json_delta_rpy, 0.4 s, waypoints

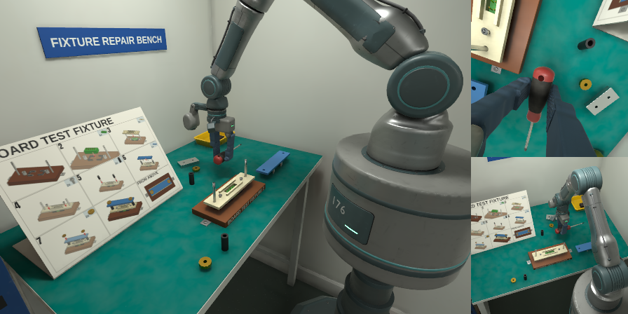R 373 -428 77, 1 0 -100, 68 -73 1, 33. Base. Camera 589 408 483, -29 -85 -43, -95 32 0

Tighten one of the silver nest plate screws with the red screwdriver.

{"arm": {"position": {"x": 5.5, "y": 19.7, "z": 41.9}, "rotation": {"roll": 0.4, "pitch": 0.2, "yaw": 35.2}, "grip": 0.32}, "base": {"forward": -0.1, "left": 0.0, "turn_left": 0.0}}
